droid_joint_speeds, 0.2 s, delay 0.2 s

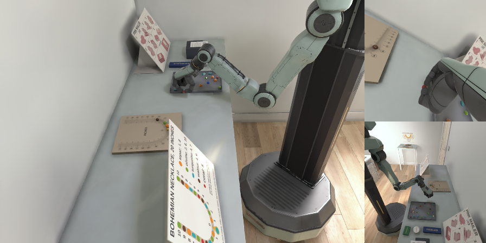R joints 60 18 113 -4 -94 5, 368 -488 51, -1 0 -100, 40 -92 0, 0, tips 23 42 129, 24 68 131, 8 53 80, -13 49 72. Torso joints 572. Base. Camera 1071 451 859, -44 -62 -65, -77 63 -8

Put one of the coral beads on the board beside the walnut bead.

[-0.48, 0.26, -0.45, -0.47, 0.07, 0.71, 1.00, 0.000, 0.000, 0.000, 0.000, 0.000, 0.000, 0.000, 0.000, 0.000, 0.000, 0.000, 0.000, 0.000, 0.000, 0.000, 0.00]
